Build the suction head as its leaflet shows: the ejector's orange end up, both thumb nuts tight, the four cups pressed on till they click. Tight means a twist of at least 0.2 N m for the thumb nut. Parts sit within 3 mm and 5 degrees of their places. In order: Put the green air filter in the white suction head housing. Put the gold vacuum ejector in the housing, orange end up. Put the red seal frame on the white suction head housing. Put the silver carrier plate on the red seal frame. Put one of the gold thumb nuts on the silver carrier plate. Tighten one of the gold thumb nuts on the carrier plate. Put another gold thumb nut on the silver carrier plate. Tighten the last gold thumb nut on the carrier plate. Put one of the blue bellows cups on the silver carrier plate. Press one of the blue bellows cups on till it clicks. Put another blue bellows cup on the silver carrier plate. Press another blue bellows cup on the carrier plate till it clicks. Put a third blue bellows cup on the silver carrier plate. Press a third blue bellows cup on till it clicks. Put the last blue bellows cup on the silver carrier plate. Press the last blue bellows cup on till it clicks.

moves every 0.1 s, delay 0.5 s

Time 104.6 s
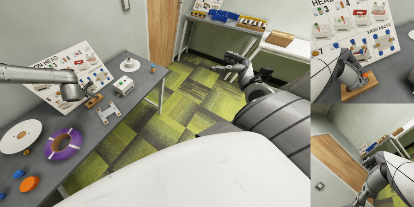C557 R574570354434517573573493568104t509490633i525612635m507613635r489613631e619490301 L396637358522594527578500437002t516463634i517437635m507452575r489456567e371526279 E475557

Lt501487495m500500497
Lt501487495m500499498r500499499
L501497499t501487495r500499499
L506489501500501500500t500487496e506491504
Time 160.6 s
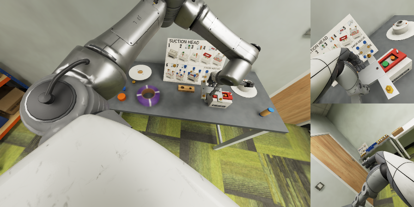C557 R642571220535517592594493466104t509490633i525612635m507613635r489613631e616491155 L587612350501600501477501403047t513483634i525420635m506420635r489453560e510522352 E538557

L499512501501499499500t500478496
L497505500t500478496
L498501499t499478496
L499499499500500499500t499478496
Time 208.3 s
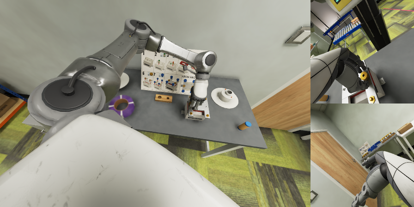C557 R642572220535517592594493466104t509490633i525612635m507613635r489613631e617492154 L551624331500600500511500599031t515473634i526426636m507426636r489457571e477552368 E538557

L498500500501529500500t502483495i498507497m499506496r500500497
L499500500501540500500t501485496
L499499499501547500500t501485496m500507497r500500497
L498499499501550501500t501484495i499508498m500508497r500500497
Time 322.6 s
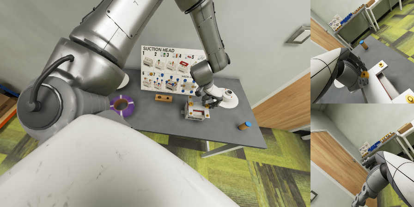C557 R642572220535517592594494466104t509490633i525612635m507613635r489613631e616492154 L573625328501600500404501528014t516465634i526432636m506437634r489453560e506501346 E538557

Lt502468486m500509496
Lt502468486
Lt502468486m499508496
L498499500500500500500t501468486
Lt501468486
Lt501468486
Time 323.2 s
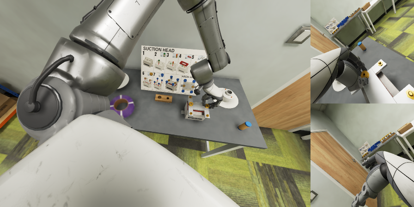C557 R642572220535517592594493466104t509490633i525612635m507613635r489613631e617492154 L574625329501600501405501530014t516465634i525432636m507437634r489453560e507500346 E538557

Lt501468486
Lt501470487
L498499498500501500500t500485495i499510497m500504498
L498499496499503500500t500501500i500501500m500499500
L498499496499504500500i500499500
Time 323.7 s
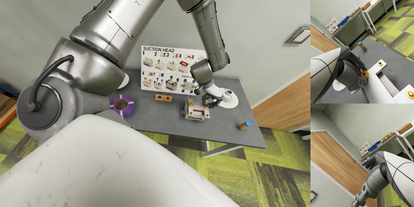C557 R642572220535517592594493466104t509490633i525612635m507613635r489613631e617492155 L574625329501600501404501530014t516465634i525432636m506437634r489453560e507501346 E538557

Lm500499500
L498499497500502501500t500500499i500499500
Li500499500m500499500
L498499498t499504500i500495500m500495500r500501501
Lt499508500i500493499m501489500r500502505
Li500496499m501489500r500503507
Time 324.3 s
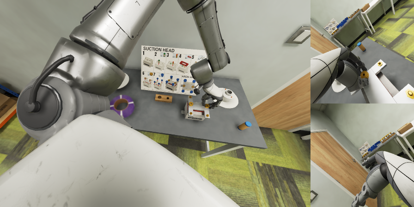C557 R642572220535517592594493466104t509490633i525612635m507613635r489613631e617492154 L574625328501600500405501532018t516467634i525430636m506435634r489453560e507500345 E538557

Lt499504501m501493501r500503507
Lm500499500r500501506
L499499499t500499500m500501500
Lt500499500
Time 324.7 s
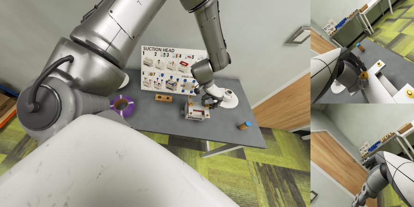C557 R642572220535517592594493466104t509490633i525612635m507613635r489613631e617492155 L573625328500600500406500534022t515469633i525428636m506433635r489453561e509500345 E538557

L499499499r500500501
hold
hold
L498488501499496500500
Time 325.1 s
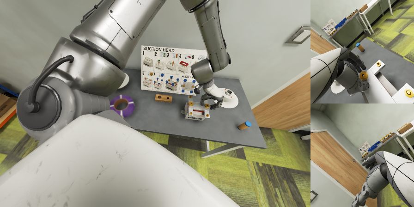C557 R642572220535517592594493466104t509490633i525612635m507613635r489613631e617492155 L573625328500600500406500534036t514475634i525424635m506423635r489457570e509500345 E538557

L495478502498489500500
L488478508496478501500
L481485515493469501500
L476491519492465500500
L474495521492463499500
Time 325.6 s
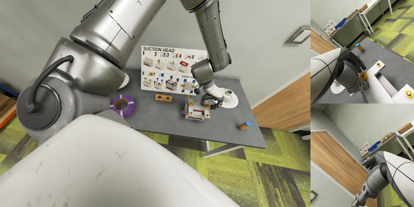C557 R642572220535517592594493466104t509490633i525612635m507613635r489613631e617492155 L574625328500600500406500534035t514475634i525424635m506424635r489457571e509500344 E538557

L474497521493463498500e446530534
L474498519494463498500e454528525
L475498518495463497500e463526518
L475499518496463496500e472522513
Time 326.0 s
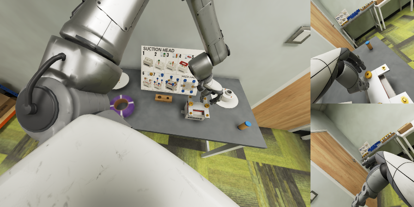C557 R642572221535517592594493466104t509490633i525612635m507613635r489613631e616492155 L568616332501600492400501497034t514475634i525424635m507424635r489457571e493496352 E538557

L474500518497463496500e481519509
L474501518497462496500e489516506
L475502518498462496500e497515504
L476503518499462497500e503514504
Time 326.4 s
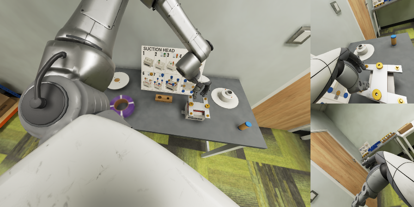C557 R642572220535517592594493466104t509490633i525612635m507613635r489613631e617492154 L560615339509598485413500450034t514475634i525424635m507424635r489457571e476505361 E538557

L476504517500462497500e509514503
L476505516501462497500e512514503
L477507516501463498500e512515503
L478507516501464499500e514516502
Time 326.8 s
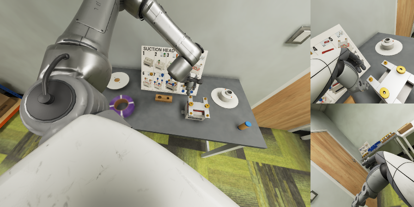C557 R642572220535517592594493466104t509490633i525612635m507613635r489613631e617492155 L549615348523597488454500411034t514475634i525424635m507424635r489457571e466514366 E538557

L480509514501467499500e513516502
L485509511501471499500
L490510508501478500500
L494510504501486500500
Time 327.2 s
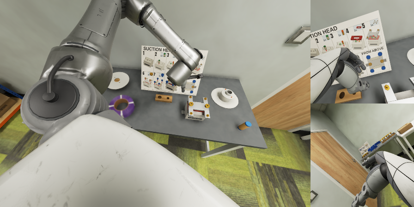C557 R642572220535517592594493466104t509490633i525612635m507613635r489613631e617492155 L539616357531595502509499400034t514475634i525424635m507424635r489457571e466520367 E538557

L497507502501493500500
hold
hold
hold
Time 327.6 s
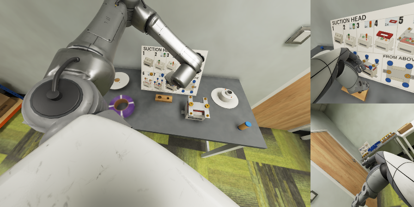C557 R642572220535517592594493466104t509490633i525612635m507613635r489613631e617492154 L530620364528594520559499419034t514475634i525424635m507424635r489457571e471528369 E538557

B497502500
B489509500
L497499499 B478519500
B467528500
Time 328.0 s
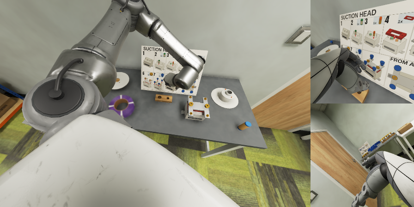C557 R642572220535517592594493466104t509490633i525612635m507613635r489613631e617492154 L529623365526594523566500425034t514475634i525424635m507424635r489457571e473530369 E538557

B460534500
B456537500
B456537500
B461533500
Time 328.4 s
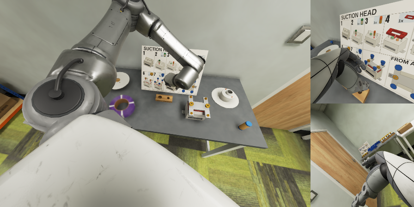C557 R641573220535518592594494466104t509490633i525612635m507613635r489613631e615492154 L528623365525594523566501425034t514475634i525424635m507424635r489457571e471529368 E538557

B469527500
B479518500
B490508500
hold
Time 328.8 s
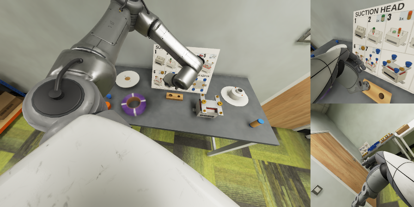C557 R642572220535517592594493466104t509490633i525612635m507613635r489613631e615492154 L529622365526594523566500425034t514475634i525424635m507424635r489457571e470530368 E538557

hold
hold
hold
hold
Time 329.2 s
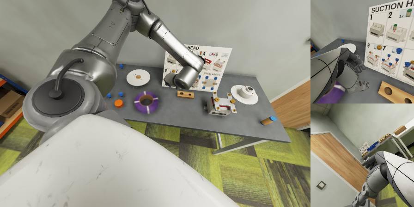C557 R643572221535517592594493466104t509490633i525612635m507613635r489613631e619493155 L530623365526594523566500425034t514475634i525424635m507424635r489457571e475530369 E538557

hold
hold
hold
hold
